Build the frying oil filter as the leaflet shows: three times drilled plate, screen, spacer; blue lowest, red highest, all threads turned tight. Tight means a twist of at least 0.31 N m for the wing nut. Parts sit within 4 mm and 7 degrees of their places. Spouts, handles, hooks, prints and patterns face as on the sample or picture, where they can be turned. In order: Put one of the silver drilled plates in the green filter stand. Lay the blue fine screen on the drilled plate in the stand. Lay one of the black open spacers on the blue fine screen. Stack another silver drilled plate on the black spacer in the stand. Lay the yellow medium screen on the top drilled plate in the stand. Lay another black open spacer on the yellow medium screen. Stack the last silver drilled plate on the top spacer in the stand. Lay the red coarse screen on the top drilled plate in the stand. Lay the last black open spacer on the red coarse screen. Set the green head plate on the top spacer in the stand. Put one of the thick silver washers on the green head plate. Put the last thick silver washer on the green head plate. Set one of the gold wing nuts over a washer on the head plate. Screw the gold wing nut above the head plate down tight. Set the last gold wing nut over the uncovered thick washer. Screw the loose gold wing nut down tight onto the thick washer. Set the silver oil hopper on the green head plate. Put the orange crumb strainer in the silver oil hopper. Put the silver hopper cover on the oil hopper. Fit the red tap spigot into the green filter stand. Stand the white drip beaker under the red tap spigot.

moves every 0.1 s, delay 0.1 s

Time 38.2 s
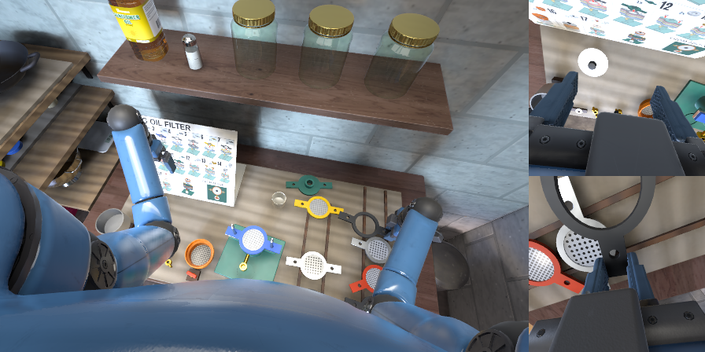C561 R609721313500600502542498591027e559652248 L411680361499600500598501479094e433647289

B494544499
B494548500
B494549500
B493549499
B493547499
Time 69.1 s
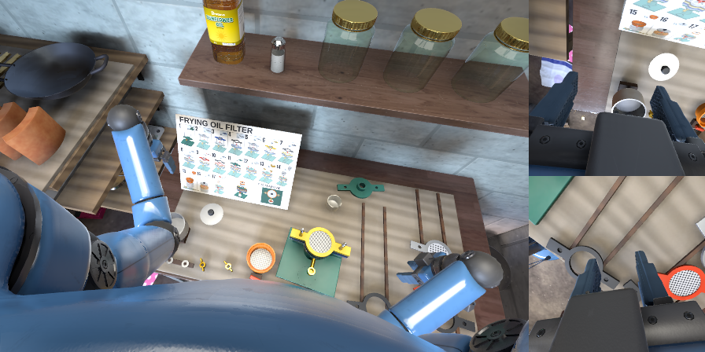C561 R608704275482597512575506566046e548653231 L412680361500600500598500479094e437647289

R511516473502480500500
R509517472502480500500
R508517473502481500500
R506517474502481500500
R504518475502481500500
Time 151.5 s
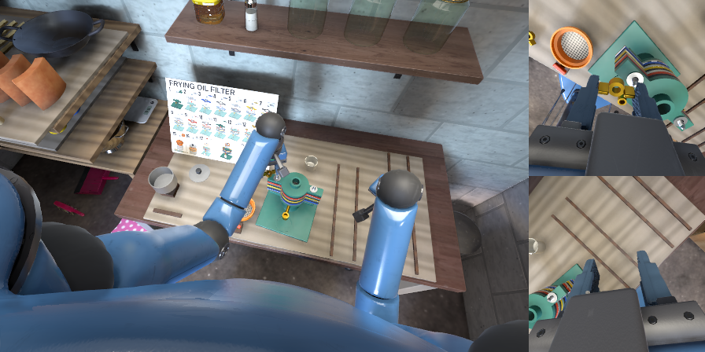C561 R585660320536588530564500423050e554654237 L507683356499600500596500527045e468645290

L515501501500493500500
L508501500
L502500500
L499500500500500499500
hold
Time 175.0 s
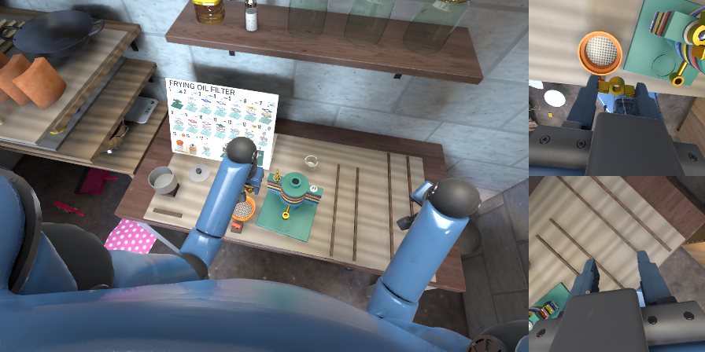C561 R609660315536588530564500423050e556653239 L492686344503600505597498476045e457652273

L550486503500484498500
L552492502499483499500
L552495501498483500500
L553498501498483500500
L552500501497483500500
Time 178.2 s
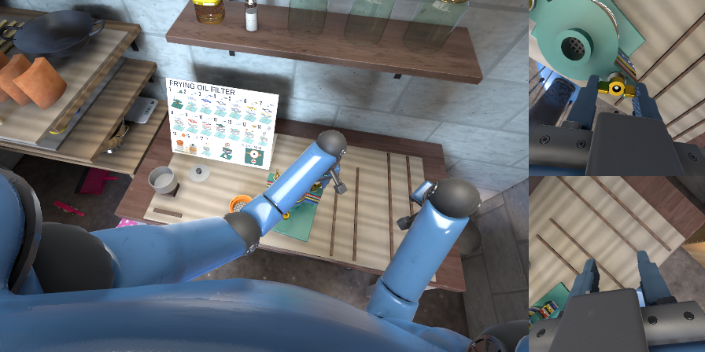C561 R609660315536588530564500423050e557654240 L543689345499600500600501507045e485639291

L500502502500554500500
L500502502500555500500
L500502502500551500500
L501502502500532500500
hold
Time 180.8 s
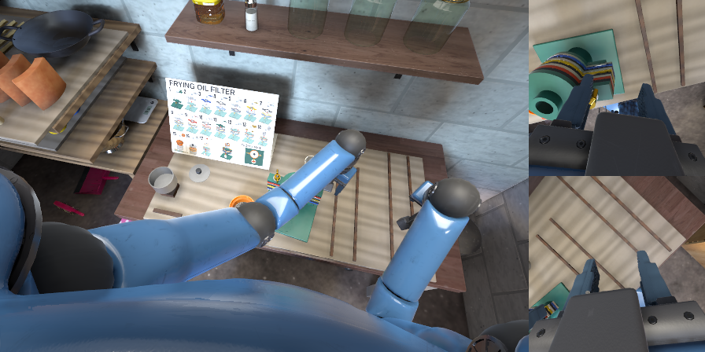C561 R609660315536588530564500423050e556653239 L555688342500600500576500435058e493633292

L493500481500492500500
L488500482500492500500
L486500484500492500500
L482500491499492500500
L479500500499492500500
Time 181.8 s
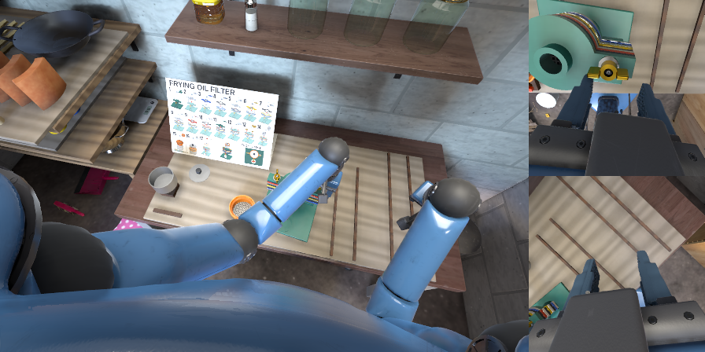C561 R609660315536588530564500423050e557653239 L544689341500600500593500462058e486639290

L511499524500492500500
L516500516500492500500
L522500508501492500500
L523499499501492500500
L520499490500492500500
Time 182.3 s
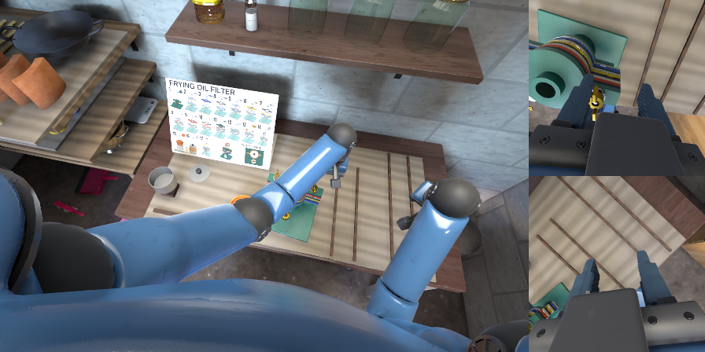C561 R609660315536588530564500423050e557653239 L553689350500600500597500478058e494630297

L512499484500492500500
L504499481500493500500
L499500487500496500500
hold
hold
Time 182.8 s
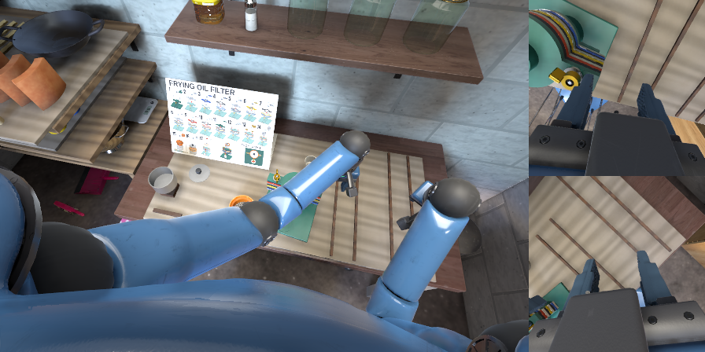C561 R609660315536588530564500423050e556653239 L557688343499600500599501489058e494632293

hold
L499500491500496500500
L496500483500493500500
L488500483500492500500
L480499490500491500500
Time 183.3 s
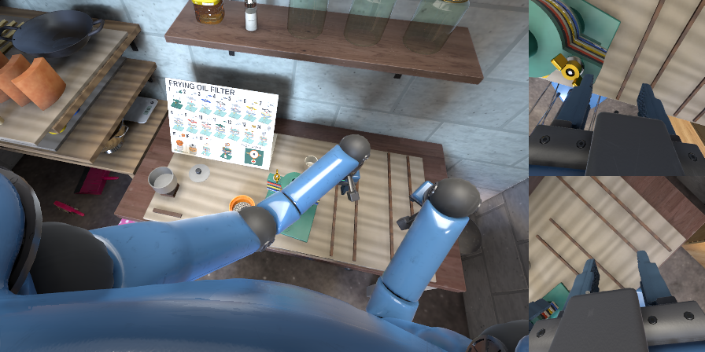C561 R609660315536588530564500423050e556653239 L555688339500600500600500496058e491636289

L477500500500491500500
L477500509500492500500
L484500517500492500500
L491500523500492500500
L496500526500492500500
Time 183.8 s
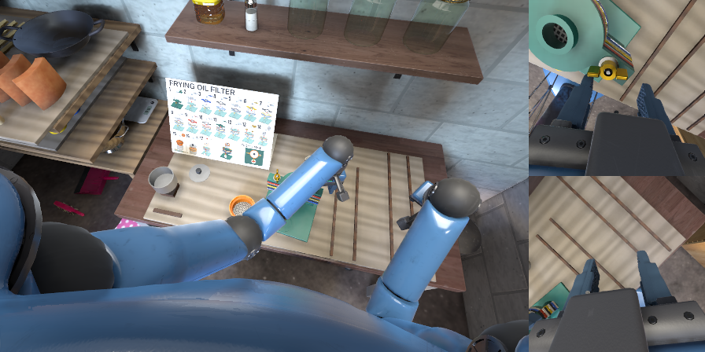C561 R609660315536588530564500423050e557653239 L545688343500600500599500512058e486638291

L498500526500492500500
L506499523500492500500
L515499519500492500500
L521499510500492500500
L523499501501492500500
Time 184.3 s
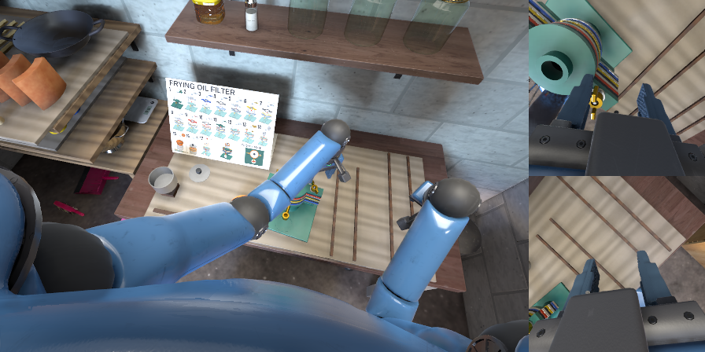C561 R609660315536588530564500423050e557653239 L549689355500600499596500527058e493629300

L519499491501492500500
L512500483500492500500
L508500480500492500500
L506499480500492500500
L497499480500492500500
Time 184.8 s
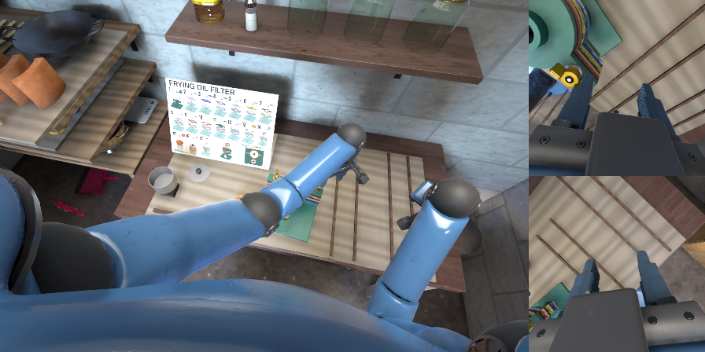C561 R609660315536588530564500423050e556653239 L557688348499600500591501542058e496630296

L488500482500492499500
L480501489500492500500
L475501497500492500500
L476500507499491500500
L480500516499491500500
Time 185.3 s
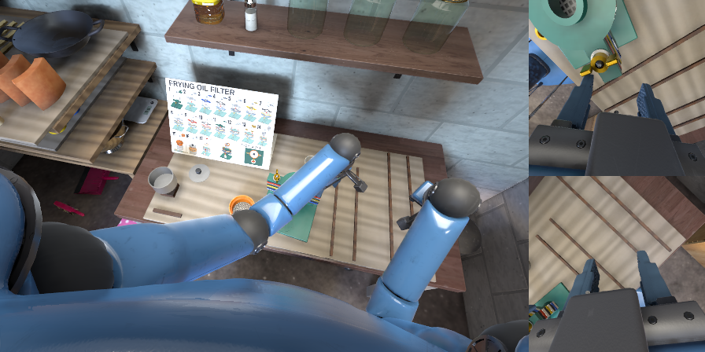C561 R609660315536588530564500423050e556653239 L548689342500600500583500556058e487637291

L483500521500492501500
L485500522500492501500
L494499523500492500500
L504499524500492500500
L514499519501492500500
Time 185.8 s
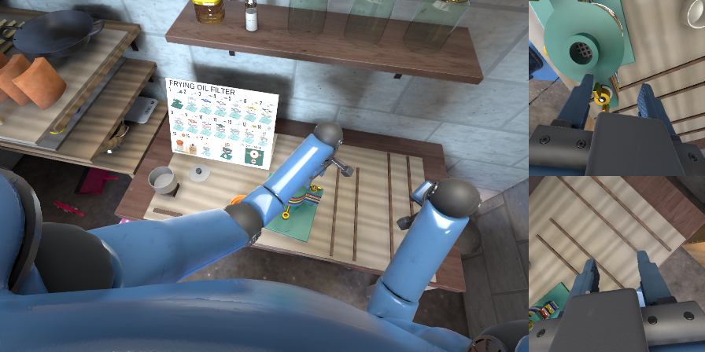C561 R609660315536588530564500423050e557653239 L542689354500600499573501568058e488633298

L519499513501492500500
L521499502500492500500
L520499492500492500500
L518500487501492499500
L517499485501492499500
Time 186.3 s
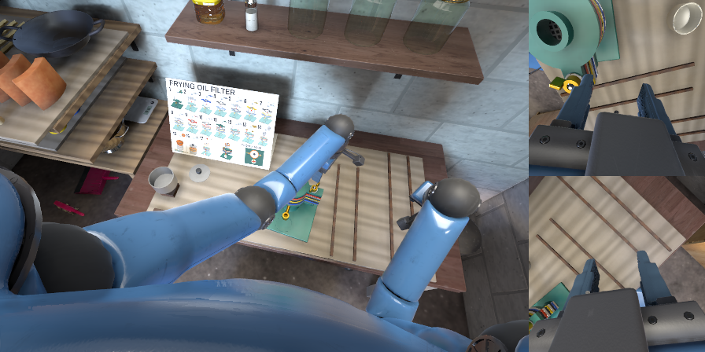C561 R609660314536588530564500423050e557653239 L551689356499600500562501579058e494628300

L509499480500492500500
L498500477500492500500
L487501479500492500500
L481501482499492500500
L482501483499495500500
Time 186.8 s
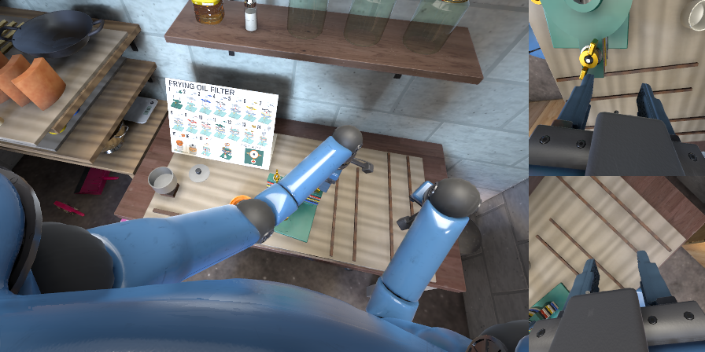C561 R609660314536588530564500423050e556653238 L551688347500600501549499587056e490634293

L484501483
L481501491
L476501500
L480501503
hold
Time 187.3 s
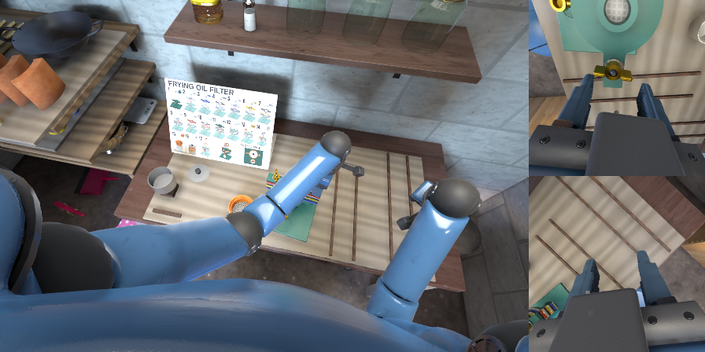C561 R609660315536588530564500423050e555653240 L544688345502600501546498589057e484639291

L488501501
hold
L496500500
L500501499500504501500
L502501499500507501500
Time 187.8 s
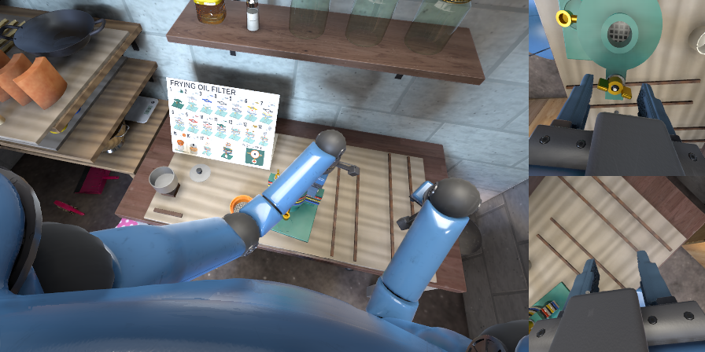C561 R610659315537588530564500423050e557653239 L543689345500600500547500588058e485639290

L501501499500510501500
L499501500499512501500
L498501500499510500500
L498501500500507500500
hold
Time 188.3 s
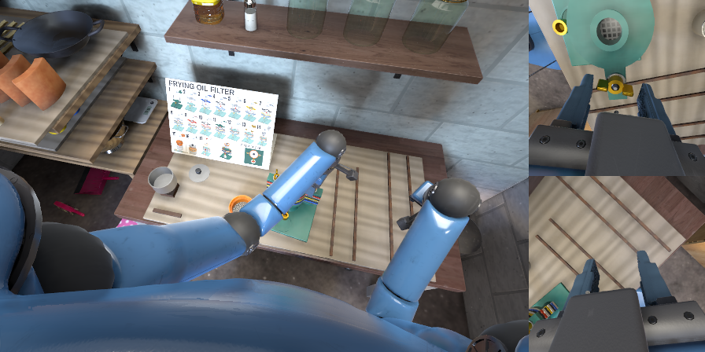C561 R609660315536588530564500423050e556653239 L542689345499600500562501578058e484639290

hold
hold
hold
hold
L499501500500501500460
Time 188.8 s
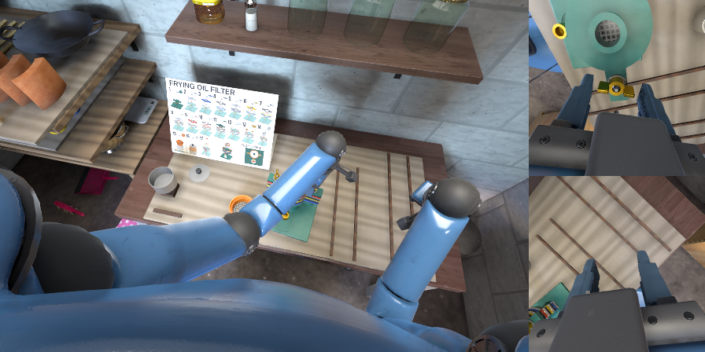C561 R609660315536588530564500423050e556653239 L542689345499600500563501577058e484639290

L499503500500501500460
L499503500500500500460
L500501500500500500460
L500500499500500500490
L500500499500500500490
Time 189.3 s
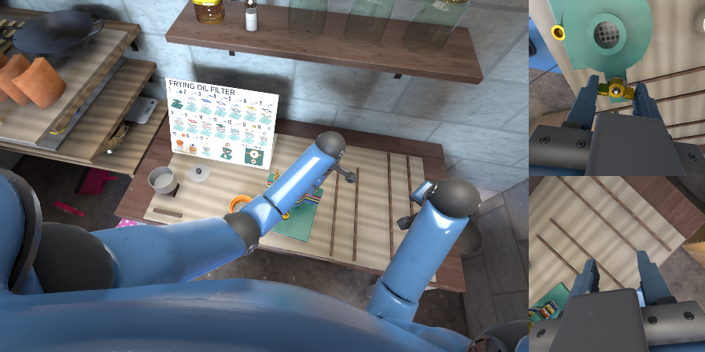C561 R609660315536588530564500423050e556653239 L542690345499600500564501577045e484639290

L500500499500500500490
L500500500500502500500
L500500500500512500500
L500500500500521500500
L500500499499516500500
L500500499499507500500
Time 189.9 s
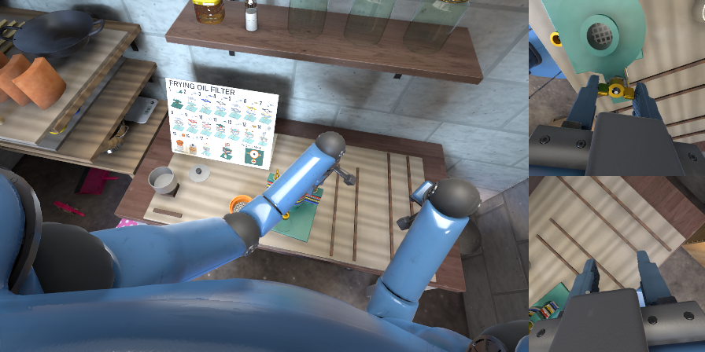C561 R609660315536588530564500423050e556653239 L542690345499600500576501564045e484639290

hold
hold
hold
L500500499499524500500
L500500499499542500500
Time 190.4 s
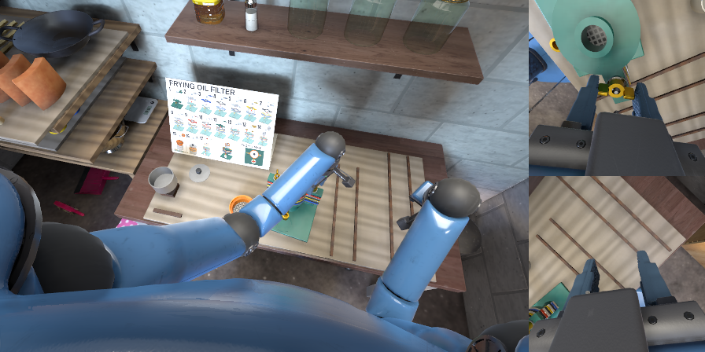C561 R609660315536588530564500423050e556653239 L542690345499600500586501551045e484639290

L499500499499531500500
hold
hold
L499500499500503501500
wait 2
L499500499499511500500
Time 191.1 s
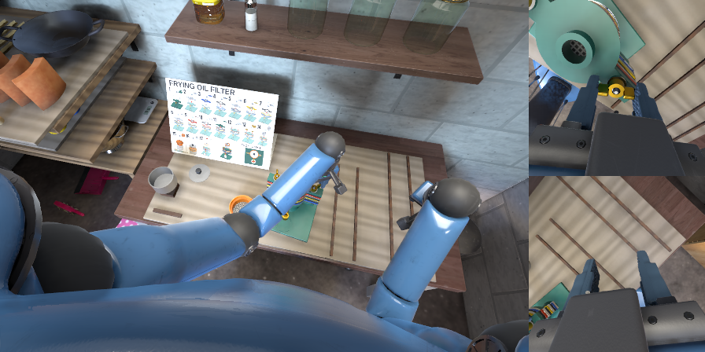C561 R609660315536588530564500423050e556653239 L542690345499600500596500528045e484639290

L499500499499517500500
L499500498499513501500
hold
hold
L498500499500503501513
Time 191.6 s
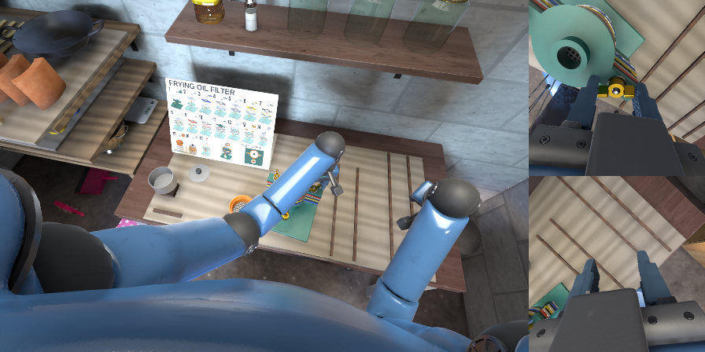C561 R609660315536588530564500423050e556653239 L542690345500600500599500514045e484639290

L498501499
hold
hold
L500499500500501500500
L501498500
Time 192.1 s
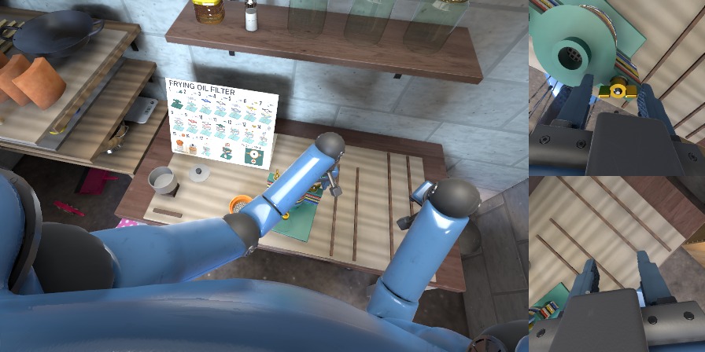C561 R609660315536588530564500423050e556653239 L542691345499600500599501512058e484639290

L501490500
L500482500
L499476500
L495474501501502500468
L480478504503504500500
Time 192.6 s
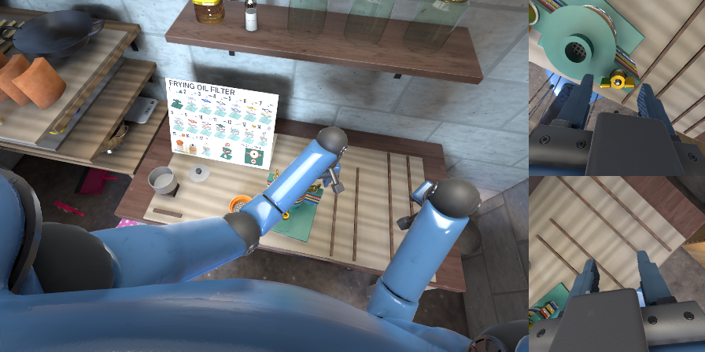C561 R609660315536588530564500423050e556653239 L542682345499600500599501512058e484639291

L463487506504506500500
L453496507504506501500
L449503508504505501500
L448506507503505501500
L449507506503505501500
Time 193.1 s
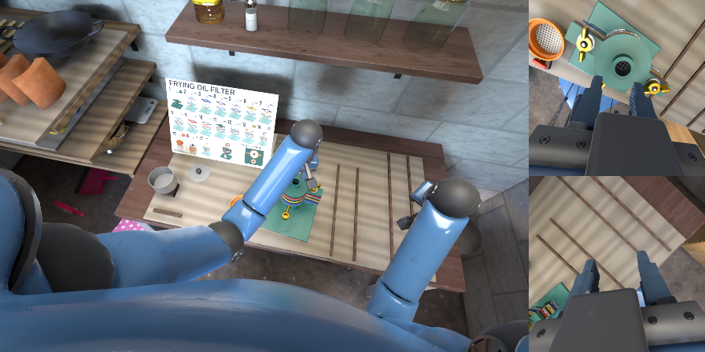C561 R609660315536588530564500423050e557653239 L519678349500600508600500501026e470646285

L450507507503505500500
L450507507504505500500
L449508506504505501500
L449508506503505501500
L449507507503505500500
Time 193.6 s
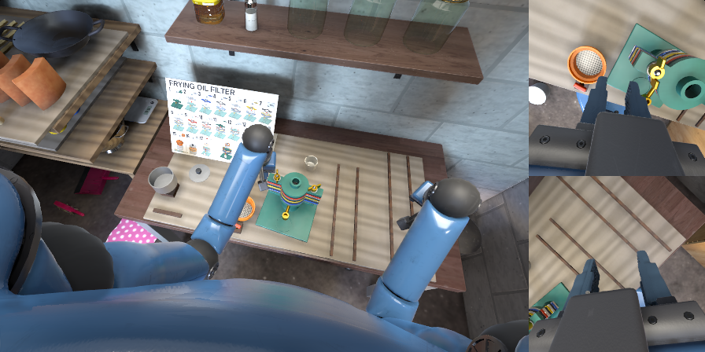C561 R609660315536588530564500423050e556653239 L491683353501599514600501491026e457651276

L450507507503505500500
L450508506503505500500
L450508507504505500500
L449507507504504500500
L449507506503505500500
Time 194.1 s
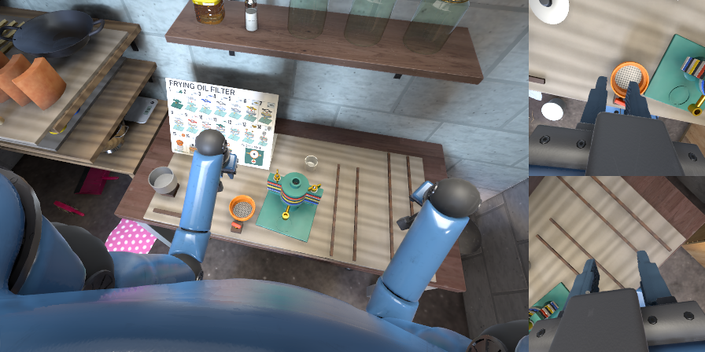C561 R609660315536588530564500423050e556653239 L463687357504598520598500481026e449653269

L450508506503505500500
L450508507504505500500
L450508507504505500500
L450509506503505500500
L450510506503505500500
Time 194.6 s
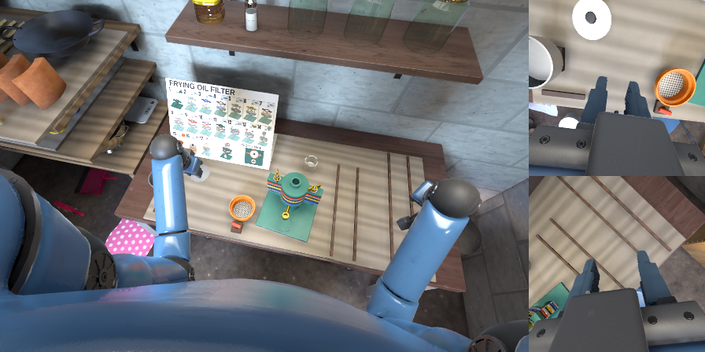C561 R609660315536588530564500423050e556653239 L435691361507596526596500472026e445653270

L452511507504505500500
L458516506504505499500
L466519505503505499500
L479519502502503500500
L492516501502502500500
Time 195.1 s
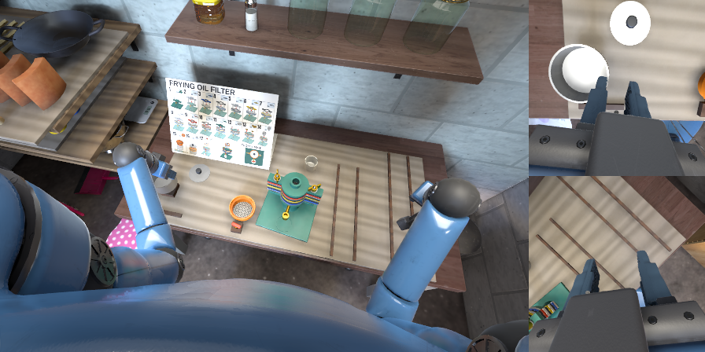C561 R609660315536588530564500423050e557653239 L412700365512594530593500463026e439651275

L499509500
hold
hold
L500500500
L500502501
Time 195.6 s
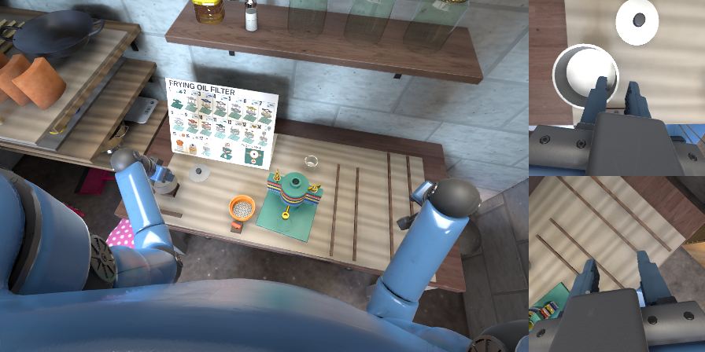C561 R609660315536588530564500423050e556653239 L411703365513594532592501462026e439651275

L501510503
L502519504
L502522503
L501521501
L500516500
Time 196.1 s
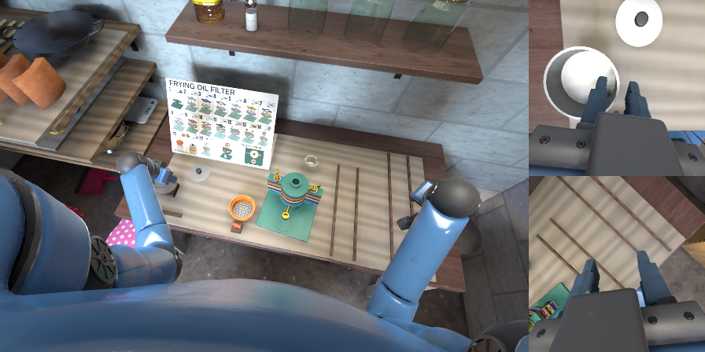C561 R609660315536588530564500423050e556653239 L412712366513594531592500462026e439651276

L500511500500500500474
L500505500
L500502500
hold
hold
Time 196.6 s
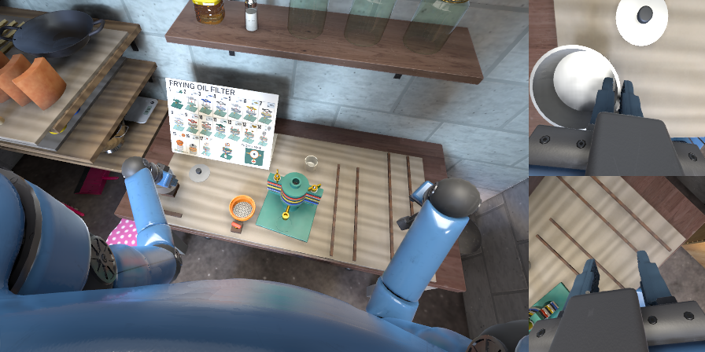C561 R609660315536588530564500423050e556653239 L412716366513594531592500461006e439651276

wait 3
L500498500
L500493500
L500486500
L500483499
L500481499
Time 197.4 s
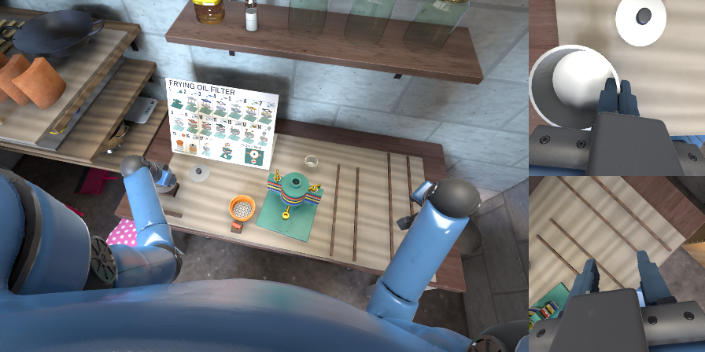C561 R609660315536588530564500423050e557653239 L412712366513594531592500461006e439651276

L503479499500502500500
L508476499500504500500
L520473497500507500500
L532471494500509500500
L541473492500510500500
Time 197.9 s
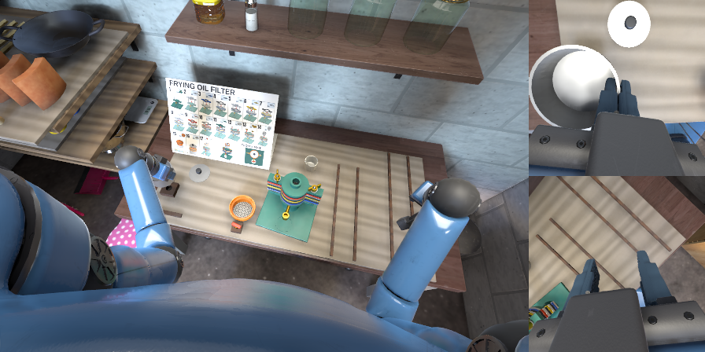C561 R609660315536588530564500423050e557653239 L418699365515594530589500454006e441652273

L546475491501510500500
L548478491501509500500
L549479491500509500500
L549480491500509499500
L548480491500509499500
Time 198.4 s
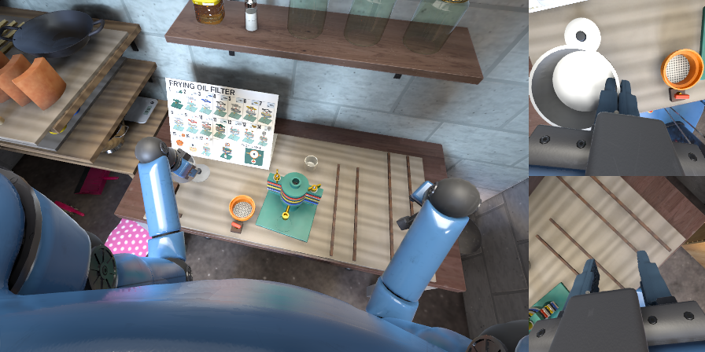C561 R609660315536588530564500423050e556653239 L444686360520594527580501439006e446653268

L549480491500510499500
L549480491500510500500
L549481491500509500500
L549481492501509499500
L549480492501509499500
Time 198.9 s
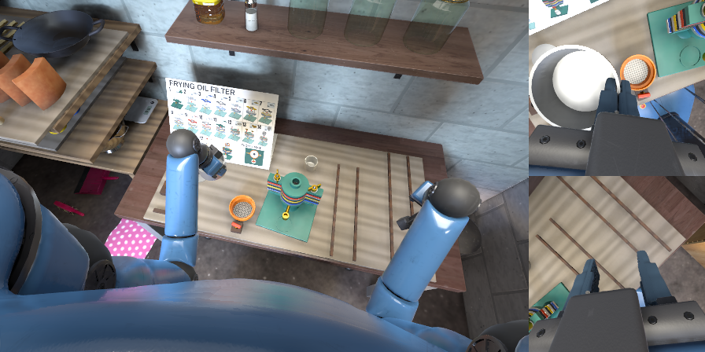C561 R609660315536588530564500423050e556653239 L471676354524594523568501426006e449653268

L549480491500509500500
L550481491500509500500
L550481491501510499500
L550482491501510499500
L550483491500509500500
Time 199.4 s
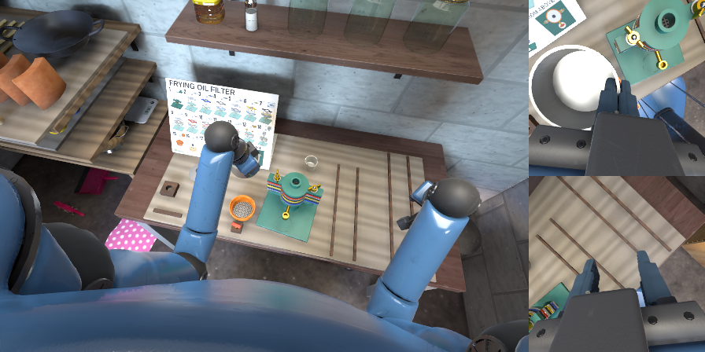C561 R609660315536588530564500423050e556653239 L498665348529594519553501415006e456652274

L551487490500509500500
L551492490500510499500
L547498490499510500500
L542502491499508500500
L531503493500506500500
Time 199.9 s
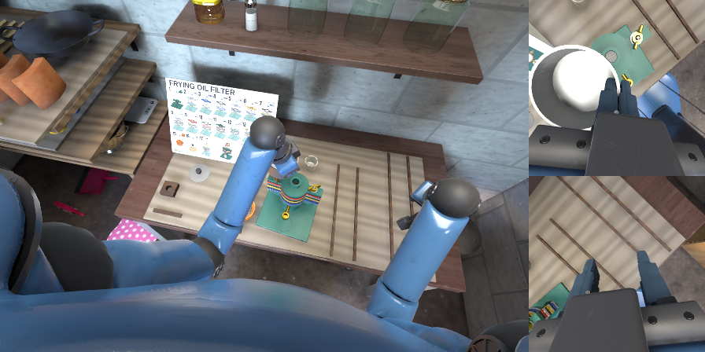C561 R609660315536588530564500423050e556653239 L524661342531594513538500407006e467648281

L520503495500504500500
L509502497
hold
hold
hold
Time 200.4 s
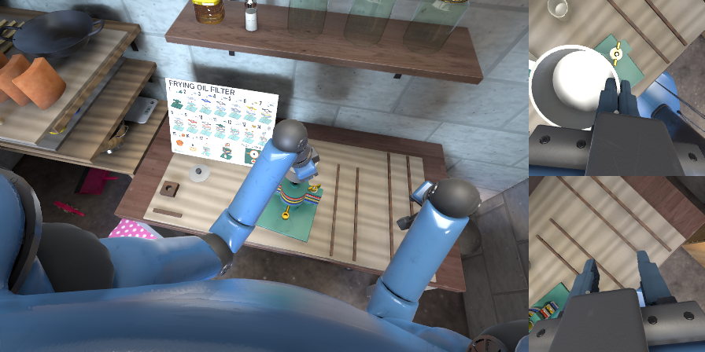C561 R609660315536588530564500423050e556653239 L532663340531594511533500406006e469648281

L500499500
L500501500
L501505500501501500500
L500508500
L499507500
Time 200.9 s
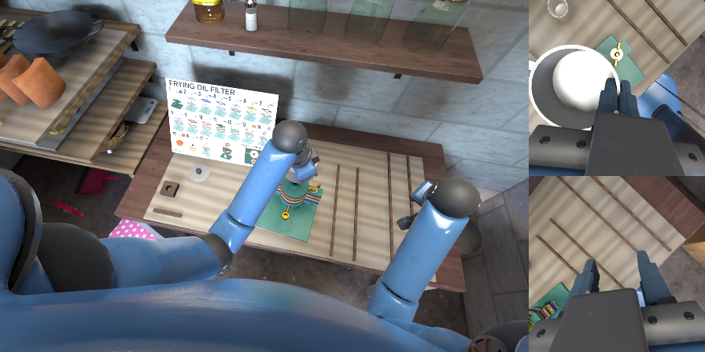C561 R609660315536588530564500423050e556653239 L532665340532594511532500405006e468648280

L500506500
L500505500
L500504500
L500504500500500500500
L500503500
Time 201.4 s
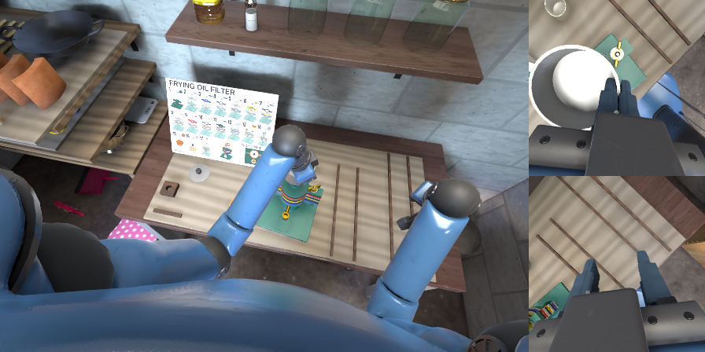C561 R609660315536588530564500423050e556653239 L532668340532594511532500405006e467649279

hold
hold
L500503500
L500506500
L499506500
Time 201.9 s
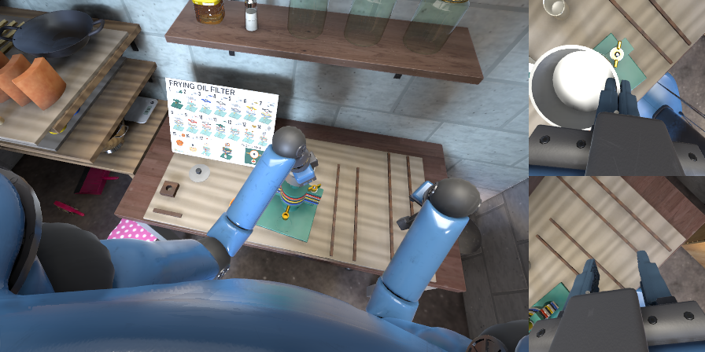C561 R609660315536588530564500423050e556653239 L532670340532594511532500405006e467649279

L499506500500500500516
L500504500
L500502500
hold
hold
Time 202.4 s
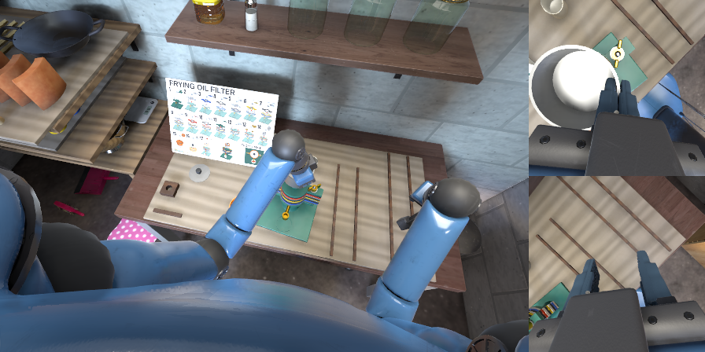C561 R609660315536588530564500423050e556653239 L532672341532594511532500405017e467649278

hold
L499498500
L497490499
L494482497
L490477496500498500500
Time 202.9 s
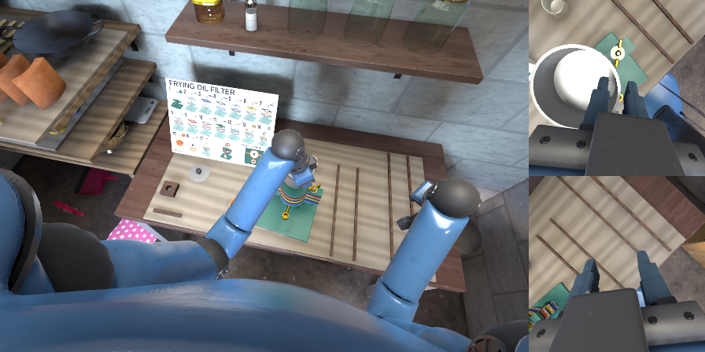C561 R609660315536588530564500423050e556653239 L531669340532594511532500405022e467649279

L485477495500496499500
L473490491501493499500
L461506487501490499500
L457522488501489498500
L461533492501490498500
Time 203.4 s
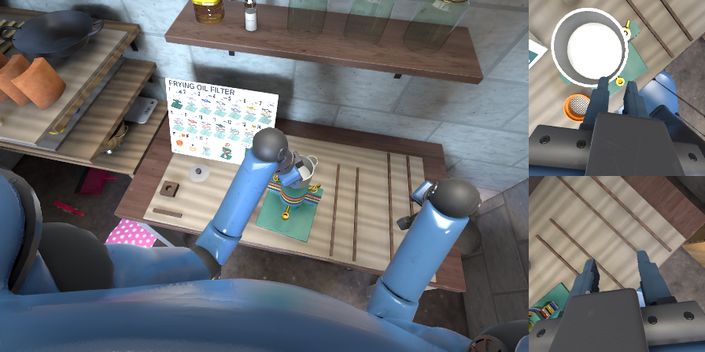C561 R609660315536588530564500423050e556653239 L517665336532593516544500410022e456652268

L465540495501491499500
L469544498501491499500
L471546500501491499500
L472546500501491499500
L473547500501491499500
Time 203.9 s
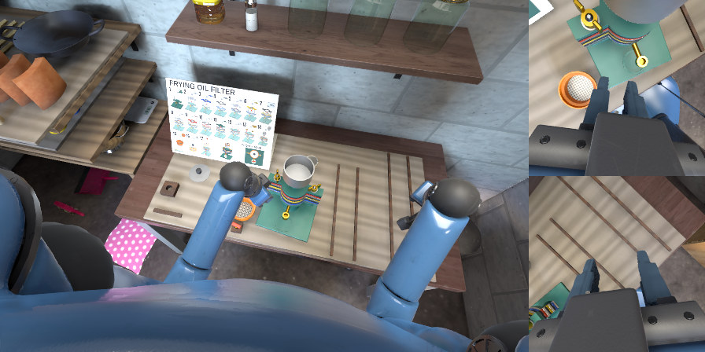C561 R609660315536588530564500423050e556653239 L498689334531592523559500419022e445653250

L475547501501491499500
L479544501502491499500
L483541500502492499500
L490532500501494499500
L496520501501496500500
